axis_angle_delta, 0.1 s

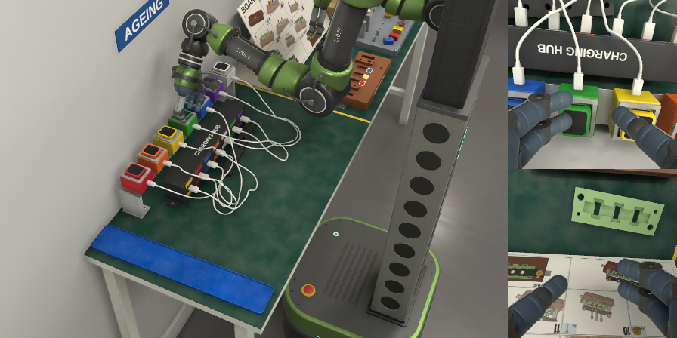R 336 -289 157, 8 1 -100, -15 99 0, 46, tips 0 -32 146, 12 31 147, -12 31 147. L 492 240 170, 5 1 -100, -1 100 1, 36, tips 0 27 145, 12 -26 146, -12 -26 146. Base. Camera -214 1330 1292, 30 -63 -72, -90 -43 0

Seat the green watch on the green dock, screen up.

right position: 0.0 0.0 0.0; gripper: 4.6; thumb: 0.0 0.0 0.0; index: 0.0 0.0 0.0; middle: 0.0 -0.1 0.0
left position: -4.2 2.9 -0.9; rotation: 0.27 0.79 -0.56 0.9; gripper: 2.7; thumb: 0.0 -0.4 0.0; index: 0.0 0.4 0.0; middle: 0.0 0.4 0.0
base: 0.0 0.0 0.0
